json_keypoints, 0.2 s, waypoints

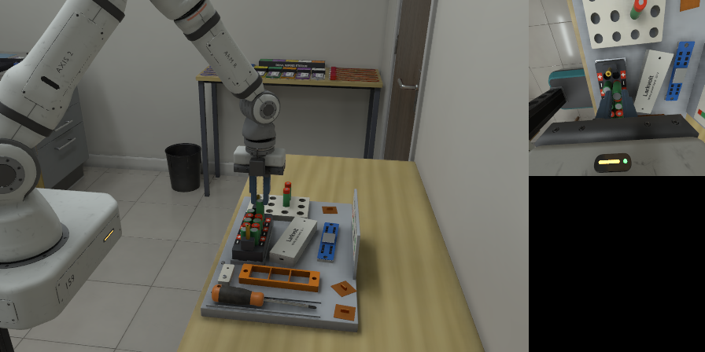R 460 297 927, 0 0 -100, 100 0 0, 17. Base. Camera 613 -664 1440, -13 90 -42, 99 15 0
{"arm": {"points": [459.5, 297.0, 1047.4, 441.2, 296.8, 927.4, 478.0, 296.7, 927.5]}, "base": [0.0, 0.0, 0.000]}

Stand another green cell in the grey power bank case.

{"arm": {"points": [459.5, 297.2, 1034.9, 443.1, 296.9, 914.9, 476.1, 296.8, 915.0]}}
